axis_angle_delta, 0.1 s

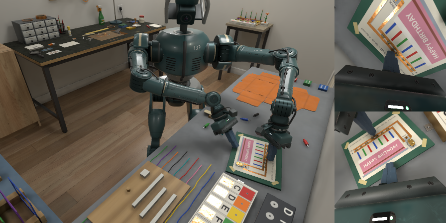R 521 187 24, 50 47 -73, 67 -74 -1, 0. L 591 306 24, 18 2 -98, -97 -14 -19, 0. Base. Camera 1166 -132 635, -82 5 -57, 4 100 3

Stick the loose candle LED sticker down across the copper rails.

right position: 0.0 0.0 -0.7; rotation: -0.67 0.74 0.01 0.9
left position: 0.0 0.0 -0.3; rotation: -0.04 -0.08 1.00 1.3; gripper: 0.0
base: 0.0 0.0 0.0
